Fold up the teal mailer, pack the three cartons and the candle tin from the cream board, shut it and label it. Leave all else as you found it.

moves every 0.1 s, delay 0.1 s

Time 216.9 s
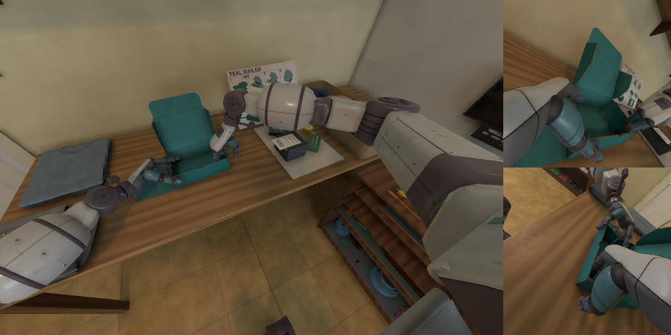C549 R474635378518597513411522459027t522528653i521598654m508554591e590568347 L423633361587536533535501406078t522506653i521370653m508445593e356598210

R499506502497500505500t500502500 Li488496494
R499506502496500505500t500502500 Li488496494
R498506502496500505500t500502500 Li488496494
R498506502497500505500t500502500e506503497 Li488496494m500499502
R499506502497500505500t500502500 Li487496494
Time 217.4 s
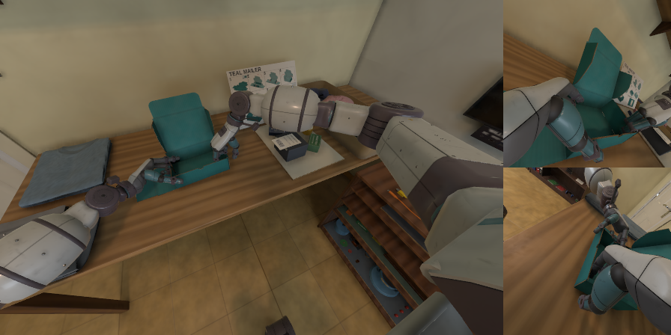C549 R473636378509599508410512458024t522531653i522598654m508554591e592571346 L423633361587536533535501406078t522506653i521370653m508445593e356598210

R499506502497500505500t500502500 Li488496494
R499506502496499506500t500502500 Li488496495
R499506502496499506500t500502500 Li488496495
R499506502496500506500t500502500 Li488496495
R499506502497500506500 Li488496494
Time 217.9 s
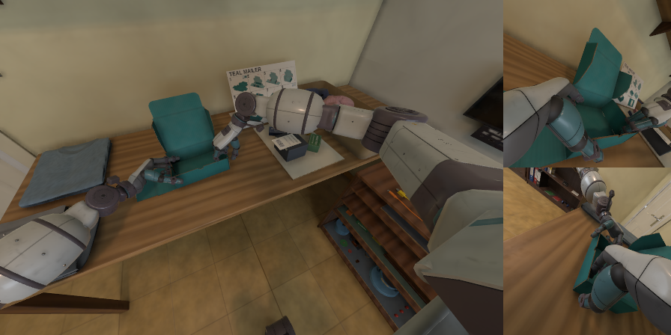C549 R473636378498600503410499457021t522534653i522598654m508554591e596574343 L423633361587536533535501406078t522506653i521370653m509446593e356598210

R499506502496500506500t499502500 Li488496494
R499506502496500507500 Li488496494
R499506502496500506500 Li488496494
Rt500502500 Li488496494m499498501
R499506502499500501500 Li488496495
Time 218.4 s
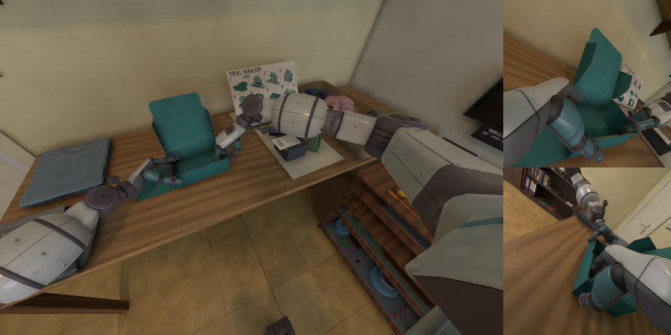C549 R472636378488599499410488457019t521536653i522598654m508555591e598577341 L423633361587536533535501406077t522506653i521370653m509446593e356598210

Li488496494
Rt500502500 Li488496494
Li488496494
Rt500502500 Li487496494m499499502
Rt500502500 Li487496494
Li487496494
Rt500502500 Li487496494
Li487496494
Rt500502500 Li487496494m500499501
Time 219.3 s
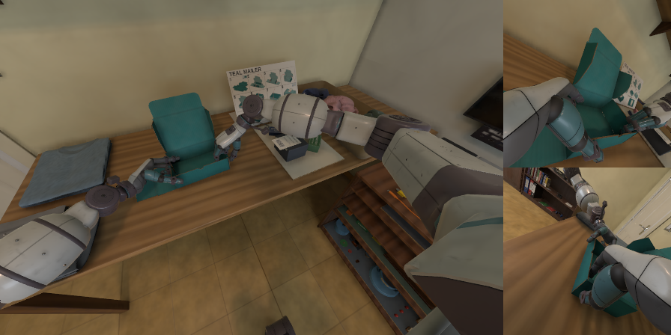C549 R472636378487599499410488457014t522542653i522598654m508555591e599577341 L423634361587536533535501406078t522506653i521370653m508445593e357599210

Li487496494
Rt500502500 Li487496494
Li487496494
Rt499502500 Li487496494
Lt501495501i487496494
Rt500502500 Li487496494
Rt500502500 Li487496494
Rt500498500 Li487496494
Rt500504499i500494500m500499500 Lt501496501i487496494
Rt501512496i501485499m500500497 Li487496494
Rt502523491i503476496m500500496 Li487496494
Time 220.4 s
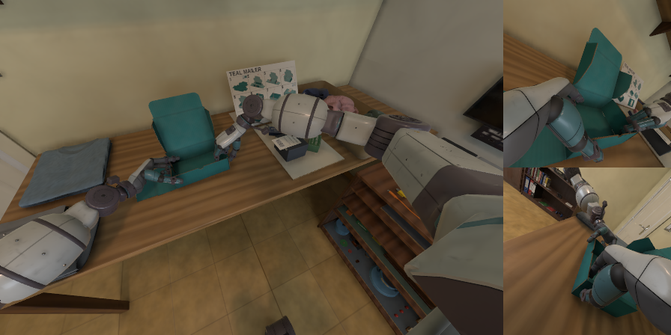C549 R472636378487599499410488457009t521545653i522595654m508554591e599577341 L423633361587536533535501406077t521506653i521370653m508445593e357598210

Rt503526489i504476494m500500496 Li487496494m500500501
Rt503526489i503479494m500500496 Li487496494
Rt503527489i502486496m500500496 Li488496494
Li488496494
Rt504527489m500500496 Li488495494
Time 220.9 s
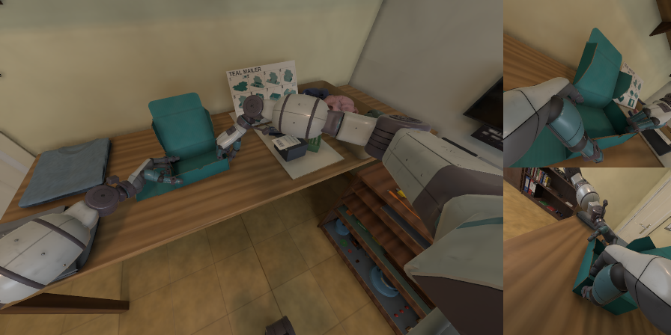C549 R473637378487599499410488458000t522553651i524576652m508555584e599577341 L422633361587536533535501406078t521507653i521371653m509446593e356598210

Rt502516494i501492498m500500499 Li488495494
R495500500498499501500t500502499i500498499m500500501 Li488495494
R495498500498499502500t500499500i500499500 Lm499499501
R495497500498500503500t500499500i500500499m500500502 Li489495494
R495497501499500503500t500501499i500501500 Li489495494
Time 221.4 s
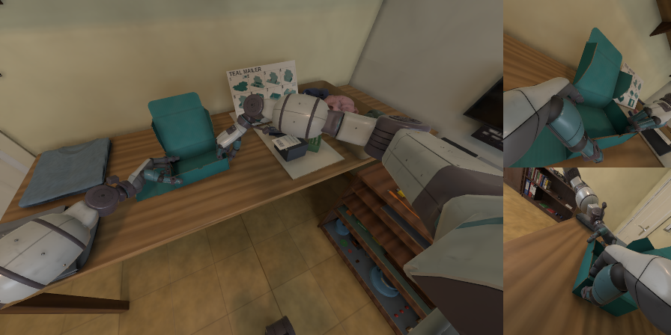C549 R473636378486599497411486457000t521549652i524577652m509555583e599578341 L422633361587536533535501406078t521507653i521371653m508446593e357598210

R494498503501500503500t501502499i500501500 Li488495494
R491499505503500503500t501500498i500504500 Li488495494
R490500507503500504500t501490499i498513502m500500503e499499501 Li488495494
R490499507503499504500t500480499i498517502m500498505e498500501 Li488496494m500499500
R490499507504499504500t499479499i498513502 Li488496495
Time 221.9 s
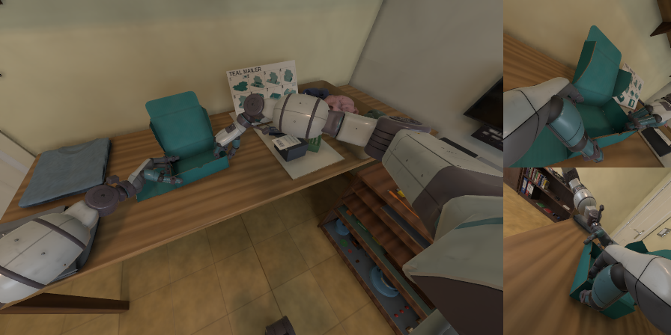C549 R470634379480598500412482457011t522539652i523587653m509555586e599578340 L422633361587536533535501406078t522506653i521369652m508446594e356598210

R491499507504500504500t499485500i499505501m500500505 Li488497495
R492500507504500504500t500497501m500501504 Li488497495m500499500
R493501506503500503500t500505501i500498500 Li489497495
R495505504i500495500 Li489497495
R498508503 Li489497495
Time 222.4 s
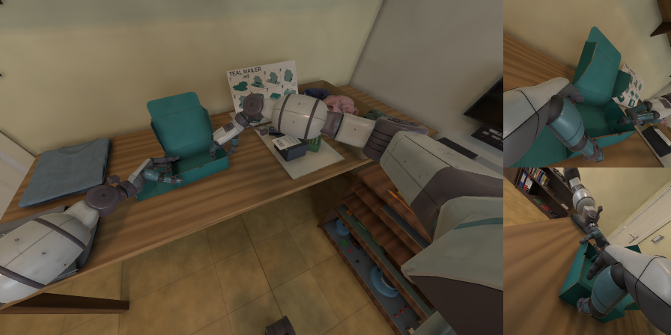C549 R466633382474596506413480455028t521526653i522594655m509554592e598579340 L423633361587536533535501406078t522506654i521370652m508445593e356598210

R499509502i501495500 Li489497495
R499510502500500499500t500502500i501495500 Li489497495
R498511502502501496500t500503500i500495499 Li489497495
R498512502504502492500t500498500i499500500 Li489497495m500501500
R498510502505502490500t500501500i500498500m500500501 Li489497495
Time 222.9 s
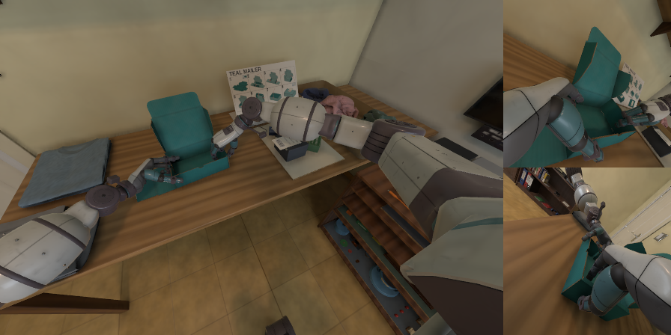C549 R466637382479597510412485456021t521529653i522587654m509554591e597579341 L423633361587536533536501407078t522506654i521370652m508445593e356598210

R499510502504502491500t500498500i500497500 Li489497495
R501509503501501495500e497493504 Li489497495
R503506504499500499500i501494500 Li489496495
R505503505498500502500i500497500 Lt500496501i489496495
R507502506i500497500 Li489496495
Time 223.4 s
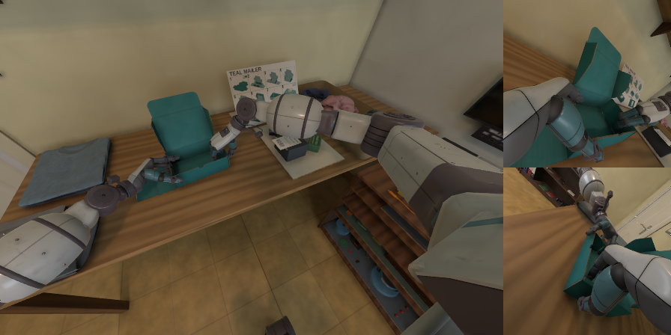C549 R467638382486598513410493456021t521527653i523583654m509555593e596576342 L423633362587536533535501407077t522506654i521371653m508446593e357598210

R508502507498500502500i500496500 Li489496495
R508503507498500502500t500503500i500497500m500498499 Li489496495
Rt501512498i502489497m500499496 Li489496495
R505504505499500501500t502522495i504479493 Lt499497500i489496494
Rt503527492i505472490 Li489496494
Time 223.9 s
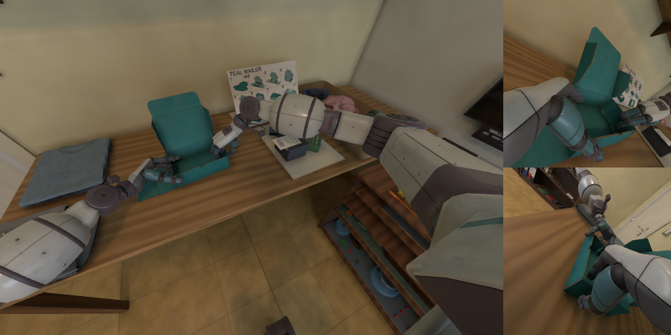C549 R468637383484598512411491456010t522536652i524576653m508558595e597577342 L423633362587536533535501406076t522505654i521371653m509446593e357598210

R505504504i504478491m500499495 Lt499498500i489495494
Rt502524492i502485494 Li489495494m500499500
Rt503525492i501490497m500497494
Rm500497494 Li490495494
R504502503t503526491i502487495 Li490495494
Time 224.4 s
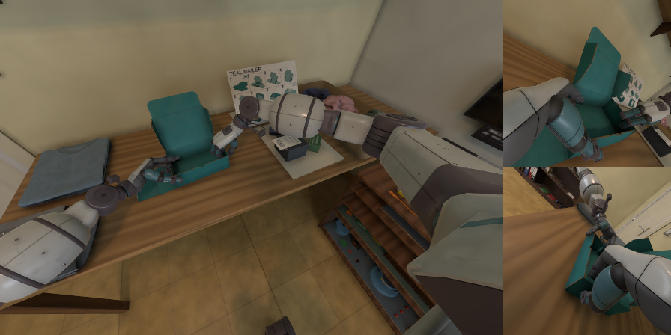C549 R468637383485598512411492455002t522541651i526564651m508561594e597576342 L423633362587536533535500406075t521504654i521371653m509446593e357598210

Rt504526491m501497494 Li490495494
Rt504528490i503484494m501498494 Li489495494
R503502504i503483494 Li489495494
Rm500499496 Li489495494
R502503503t504528489i503479491m500499498 Li489495494
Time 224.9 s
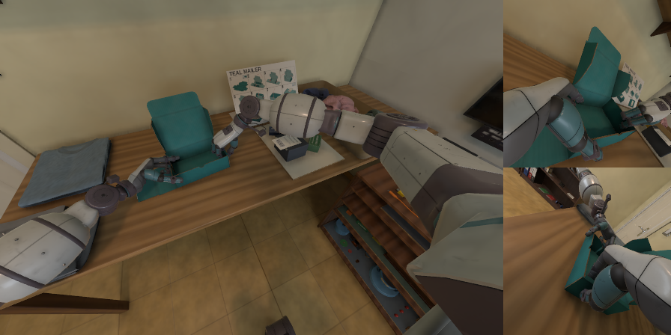C549 R469637384484598512411491456000t522543652i526566653m509561587e597576342 L423633361587536533535500406076t521504654i521371653m509446593e356598210

Rt505526490i504477490m500499498 Li490495494
Li490495494
Li490494494
Rt505526490m500499498 Lt501498500i490494494m500500501
Li490495494
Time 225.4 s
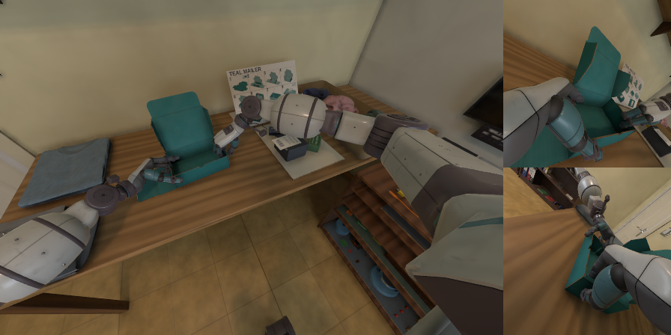C549 R469637384483598511411490456000t521544652i525567653m509560584e598577341 L423633361587536533535500406076t521504654i521370652m509445593e356598210

R501504502498500502500 Li490495494
R501506502497499506500m500498498 Li490495495
R502509503497499507500 Lt500499501i490495495
R502511503497499506500 Li490495495
R501514503m500499498 Li490495495
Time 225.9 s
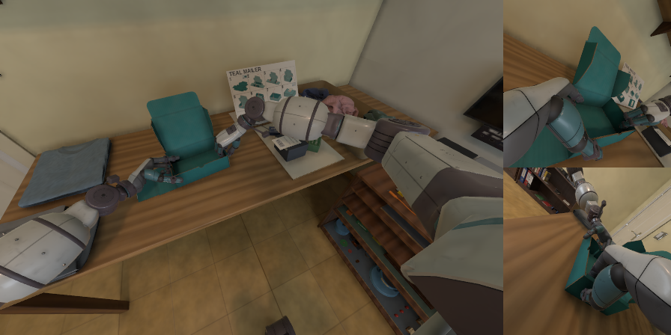C549 R469637384475596508413481456000t521545651i525567654m509558581e599580339 L422633362587536533535500406075t521504654i521370652m509446593e356598210

R499517502 Li490495494
R499519502500500499500t504524491i505475488m500499498 Li490495494
R499522502500500498500 L498514500t500499500i490495495
R499523502500500497500 Li491496495
R498523501500500496500 Li491496495m499500499
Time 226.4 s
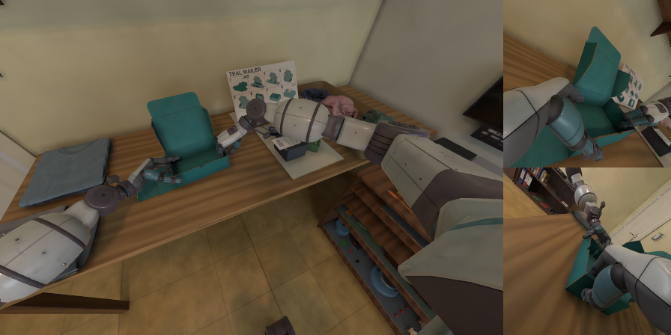C549 R469638385475596508412481456000t520546651i525568654m509557579e599581340 L422633362587536533535500406076t521504654i521369652m509445594e356598211

R498524501501500496500 Li491496495
R498526501501500496500 Li490496495
R498526501500500496500 Li490496495m500500499
Li490496495
Li490497495
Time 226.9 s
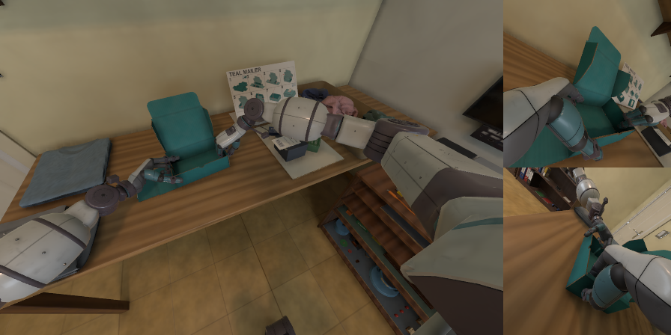C549 R469638385479597511411485456000t520546651i525568654m509557578e599580341 L422633362588536533535500406076t521504654i521370652m508445593e356598211

Lt501500500i490497495
Li490497495m500501499
R498526502499499498500 Li490497495
R497527501500500495500e494501502 Lt500499500i489497495
R497527501501500493500 Li489497495
R497527501501500493500 Lt500498500i489497495
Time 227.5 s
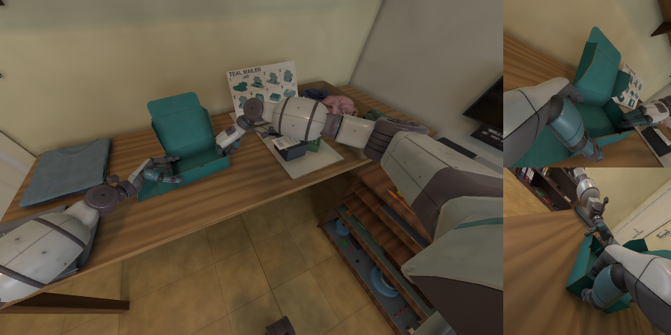C549 R469638385480597511411487456000t520546651i525568654m509557577e598579341 L422633362587536533535500406076t522505654i521370652m508445593e356598211

R497527501501500494500 Li490497495
R497527501501501494500 Li489497495m500501498
R498527501501500495500 Li489497495
R498527502500500496500 Li489497495
R499527502 Li490496495
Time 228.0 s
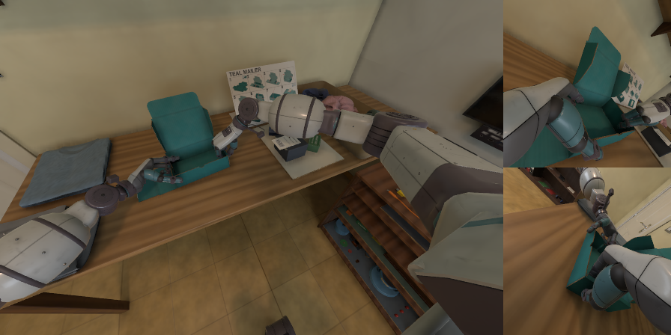C549 R469638385488598516410495457000t520545651i525567653m509556577e597576343 L422633362588536533535500406075t522504653i521370653m509445593e356598211

Li490496495
Li490496495
Rt504522492i504478490m500499502 Li490496495
Rt502510497i502490496m500500501 Li490496495m500501499
Rt500499500i499500500 Li490496495
Ri499501500m500500501 Li490496495
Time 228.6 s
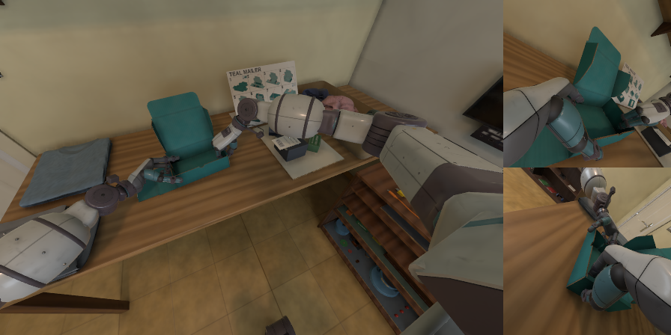C549 R468639384489598516410497458000t520542652i526566653m509557575e596576343 L422633362588536533535500406075t522504653i521371653m509446593e356598211

R501524502 Li490496495m499501500
Ri500501500 Li490496495
Rt501502499i500503500m500501505 Li490496495
Rt501500499i499504500 Li490496495
Rm500501506 Li489496495m500500499
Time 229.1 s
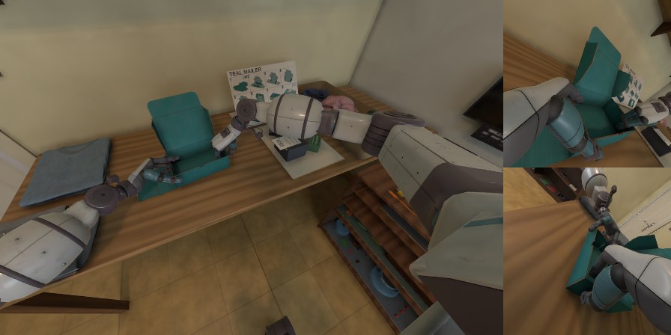C549 R468639384490598517410498457003t519539652i525569653m509556573e596576343 L422633362588536533535500406074t522504653i521371653m508446593e357598211

Li489496495
Rm500501507 Li489495495m500499500
Rm500501508 Li489495495
Rt501502500 Li489495495
Rm500501509 Li489496495
Rm500500508 Li489496495
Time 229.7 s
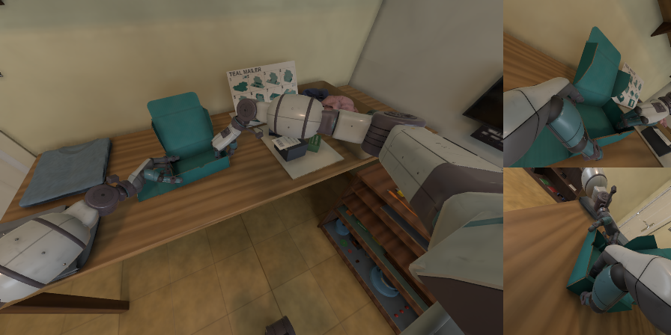C549 R468639384489598517410497457004t520539651i524572653m509556574e596576343 L422633362588536533535500406075t522503653i521370652m508446593e356598211

Rm500500509 Li489496495
Rt500501500 Li490496495
Rm500501510 Li490496495
Li490497495
Rm500501510 Li489497495
Rt501496502i499504502m500500522 Li489497495
Ri499502502m500499519 Li490497495
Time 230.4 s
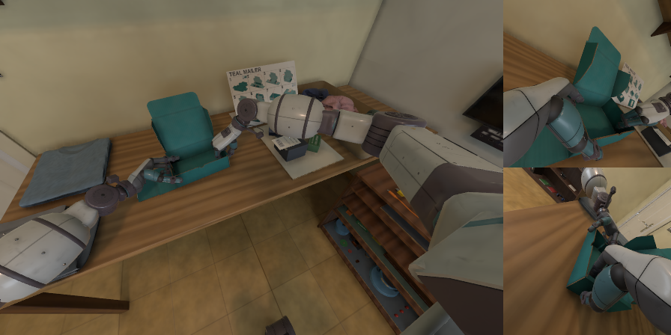C549 R468639384489598517410497457004t520539652i524573654m509555576e596576343 L422633362588536533535500406075t522503653i521370652m508446593e356598211

Ri500500501m499499517 Li490497495
R502526503497499499500i501495500 Li490497495
Ri501495500 Li490497495
R502526503i500495500m500501513 Li490497495
Ri500495500 Li490497495
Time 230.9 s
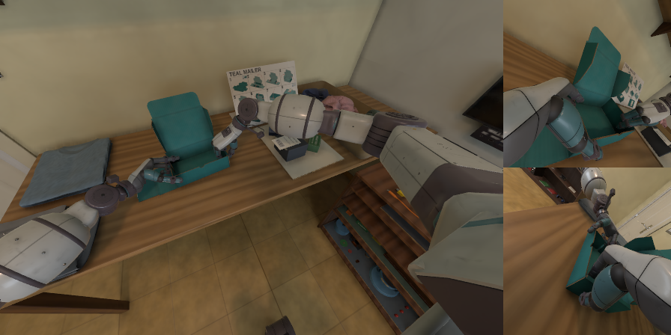C549 R468638384487598516410496457006t521536654i525570655m508553580e597576343 L422633362588535533535500406075t522503653i521370652m509446593e356598211

R502525503497500498500i500495500 Li490497495
Rt501508498i501495498m500501512 Li490497495
Rt502518495i503486494m500501509 Li490497495
R502525503t503527491i505476488m500501506 Li490497495
R502525503498500499500t503527490i505473487m500501503 Li490497495
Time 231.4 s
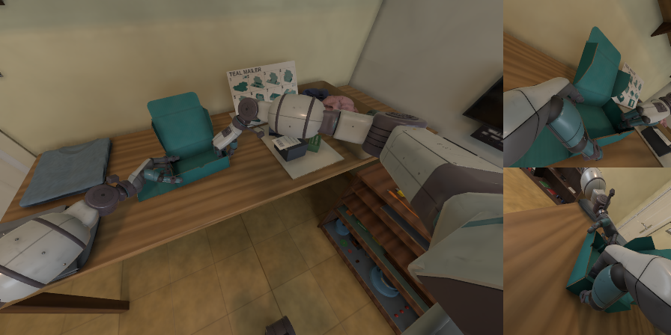C549 R469638384487598516410495457000t522542652i525566654m509554579e597576343 L422633362588535533535500406075t522503653i521370652m509446593e356598211

Ri505474487m500500502 Li490497495
Rt503527490i505474487m500500502 Li490497495
Rm500499501 Li490497495
Rt502524491i504477489 Li490497495
Rt501511497i502489496m500499501 Li490497495
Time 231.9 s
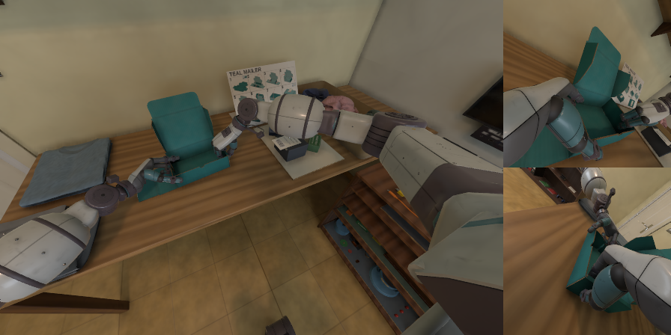C549 R468639384488598516410496457000t522542652i525565654m509558577e597576343 L422633362588536533535500406075t522503653i521370653m509446593e357598211

R503523503t500499500i499500500m500500501 Li490497495
Ri500501500 Li490497495
Ri500501500 Li490497495
Rt500501500i500501500 Li490497495
Rt501500500i499503500 Li490497495
Rt501496500i499508500m500498506 Li490497495m499499501
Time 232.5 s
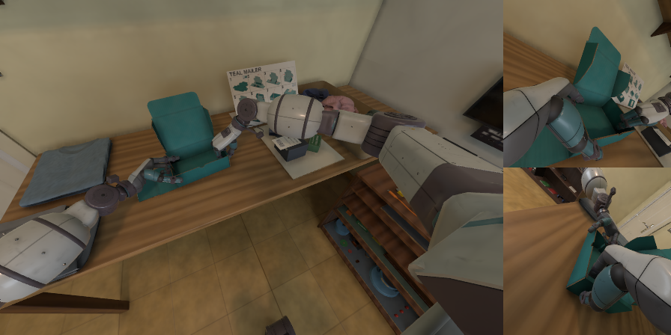C549 R468639384488598516410496457003t521539653i525567654m509558576e596576343 L422633362588536533535500406075t522503653i521371653m509446593e357598211

Rt500492500i498513500m500495509 Li490496495
Rt500491500m500497516 Li490496495
Rt500496501i499507501m500499520 Li489497495
Rt500501501m500500518 Li489497495
Rt500503500m500501518 Li489497495m500499500
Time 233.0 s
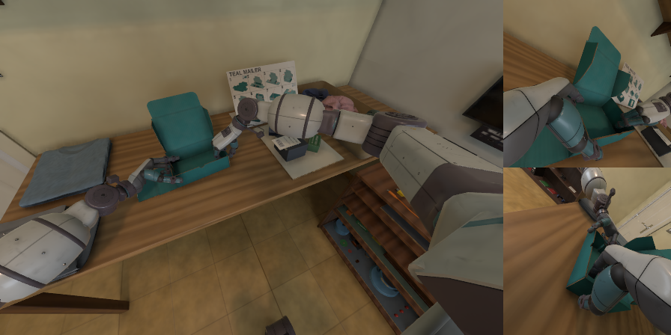C549 R469638385488598516410496457017t521530653i523581655m509554581e596576343 L422633362588536533535500406075t522503653i521370652m508445593e356598211

Rt500504500m499502517 Li489497495
Rm499502518 Li489498496
Rm499503519 Li489498496
Rm499503520 Li490498496
R500525503m499504521 Li490498496m500500501
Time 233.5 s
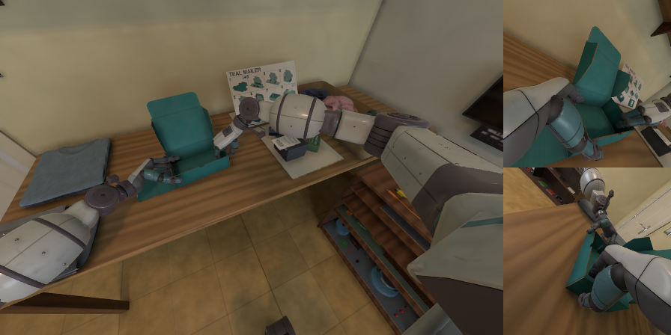C549 R469638385486598516410494457012t522535653i523581655m509552585e597576343 L422633362588535533535500406075t522503653i521370652m508445593e356598211

R499523503m499505522 Li490498496
R499520503m499507523 Li490498496
R498518503m499509522 Li490498496
R497515502497499498500m499510520 Li490498496
R496513502m499511520 Lt501499501i490498496
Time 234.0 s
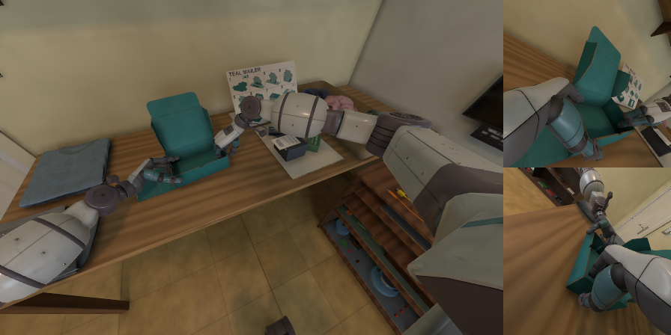C549 R470636385486598516410494457011t522535653i523581655m509551594e598576342 L422633362587536533535500406075t521503653i521370652m509445593e356598211

R495511501 Li490498496
R494509501 Li490498496m500500501
R494507501m498509513 Li490497496
R495505500m498508511 Li490497495
R497504501499500497500m498505503e496495503 Li490497495
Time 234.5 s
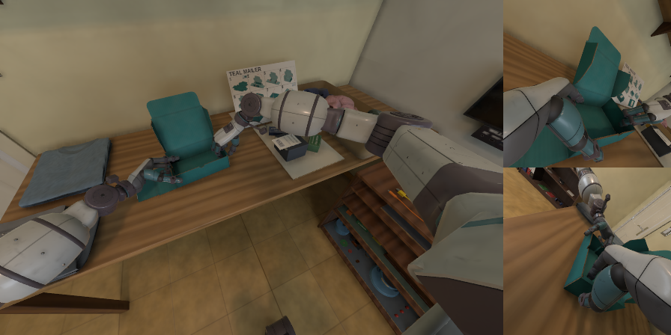C549 R470635384486598514410494456016t522535653i523581655m508561611e598575342 L423633361588536533535500406076t522505654i521371653m509446593e356598210

R499497502m500498493 Li490497495
R499497502m500495488 Li490496495
R499500501m501494487 Li490496495m500498501
Rm501496490 Li490496495
Rm501497495 Li490496495
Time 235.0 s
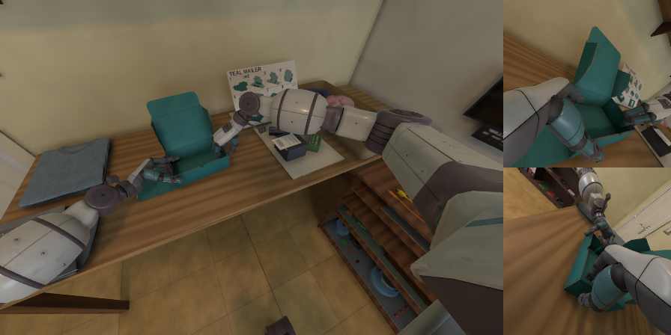C549 R470634384488598514410495457013t522535653i523581655m508556596e598574342 L422633361587536533535500406077t522506654i521371653m509446592e356598210

Rm500499498 Li491496495
Rm500499498 Lt500498500i491496495
Li491496495
Li491496495m499499502
Li491495495
Lt500498501i491495495
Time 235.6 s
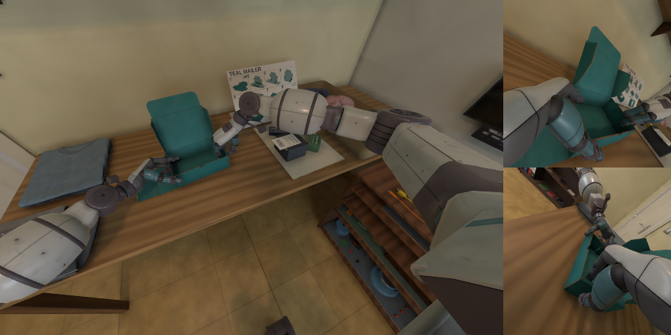C549 R470634384488598514410495457013t522535653i523581655m509554593e598574342 L422633361587536533535500406077t522505653i521371653m508446593e356598210

R498502501 Lt500497501i490496495m500498502
Li490496495
Li489496495
R498503503t500499500i500502500 Li489496495
R497503505500499499500t500495500i499505500 Lt499497500i489496495
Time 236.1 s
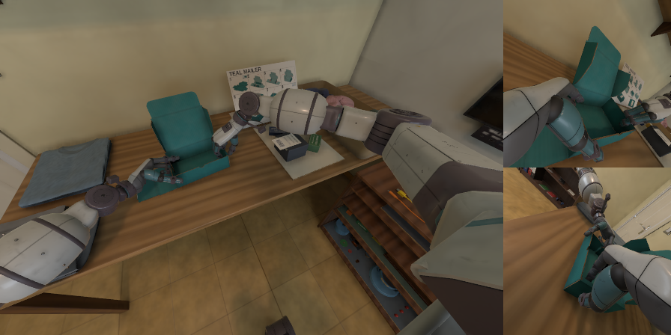C549 R470634384488598514410495457013t522534653i523581655m509554593e598574342 L422633361587536533535500406077t522506654i521370652m508445593e356598210

R495503506500498498500t500492500i499509500 Li489496495
R494502507500497498500t500489500i499511500
R494502507501497498500t500492500i499508500 Li490497495
R494502507501497498500 Li490497495
R494503507501497498500 Li490497495
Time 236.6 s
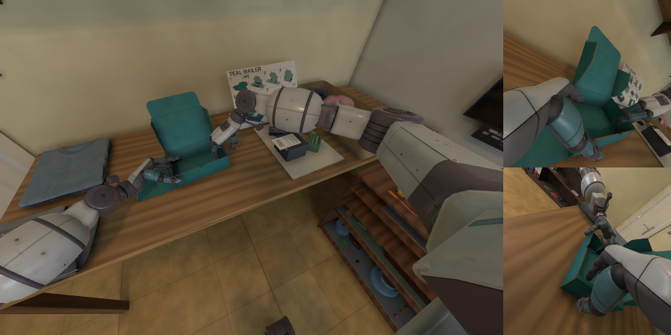C549 R468634386489598515412497453030t521523654i522593655m509554593e594574344 L423633361587536533535500406076t521504653i521370652m508445593e356598210

R494503507500497498500 Li490497495
R492503505501498497500 Li490497495
R488506499503500494500 Li490497495
R485511495505501491500 Li489497495
R487519495505501491500e484495506 Li489497495m500499502
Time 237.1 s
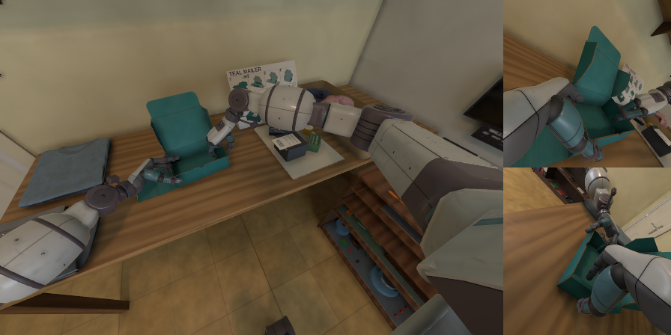C549 R464636386497598518413506451031t521523654i522593655m509554593e586573347 L422633361587536533535500406076t521504653i521370652m508445593e356598210

R491523498504501493500
R497522500
R498516501
R499513502 Li490497496
R499514501 L498509499i490497496
